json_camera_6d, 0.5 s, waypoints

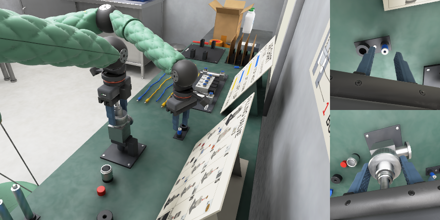R -150 18 758, -2 83 56, 39 -50 77, 58. L 57 54 883, -3 83 56, -73 36 -58, 39. Camera 1378, 3 -83 -56
{"right": {"position": [-0.150, 0.018, 0.758], "rotation": [-0.919, -0.238, 0.314, 0.393, -0.504, 0.769], "gripper": 0.058}, "left": {"position": [0.057, 0.054, 0.883], "rotation": [0.681, 0.425, -0.596, -0.732, 0.362, -0.578], "gripper": 0.039}}

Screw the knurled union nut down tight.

{"right": {"position": [-0.151, 0.019, 0.757], "rotation": [-0.056, -0.558, 0.828, 0.998, -0.010, 0.061], "gripper": 0.048}, "left": {"position": [0.057, 0.053, 0.884], "rotation": [0.681, 0.426, -0.596, -0.732, 0.361, -0.578], "gripper": 0.039}}
